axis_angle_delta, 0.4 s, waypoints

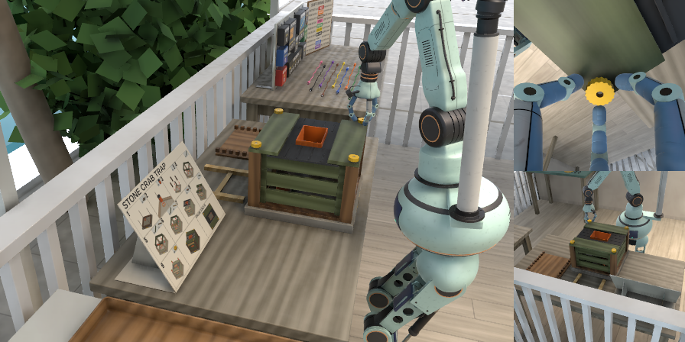R 229 -312 278, 0 0 -100, 35 -94 0, 43, tips 0 -29 147, 25 15 147, -26 15 147. Base. Camera 164 1430 951, 23 -85 -47, -96 -27 3

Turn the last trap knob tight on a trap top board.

position: 0.0 0.0 0.0; rotation: 0.00 0.00 1.00 54.3; gripper: 4.3; thumb: 0.0 0.1 0.0; index: 0.0 0.0 0.0; middle: 0.1 -0.1 0.0
base: 0.0 0.0 0.0
